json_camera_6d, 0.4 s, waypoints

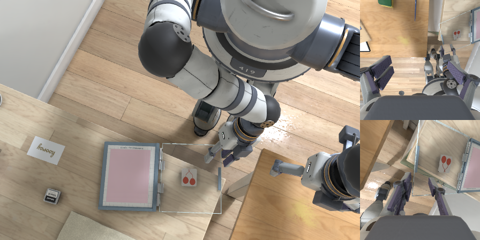R 100 98 906, -33 50 80, -93 -2 -37, 41. L 238 122 644, 0 27 96, -92 -38 10, 120. Camera 925, 0 -27 -96
{"right": {"position": [0.100, 0.098, 0.906], "rotation": [0.167, 0.863, -0.477, -0.930, -0.023, -0.366], "gripper": 0.041}, "left": {"position": [0.238, 0.122, 0.644], "rotation": [-0.391, 0.886, -0.251, -0.921, -0.376, 0.104], "gripper": 0.120}}

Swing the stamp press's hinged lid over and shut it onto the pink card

{"right": {"position": [0.096, 0.094, 0.895], "rotation": [0.166, 0.864, -0.476, -0.930, -0.023, -0.367], "gripper": 0.041}, "left": {"position": [0.238, 0.122, 0.644], "rotation": [-0.391, 0.886, -0.251, -0.921, -0.376, 0.104], "gripper": 0.120}}
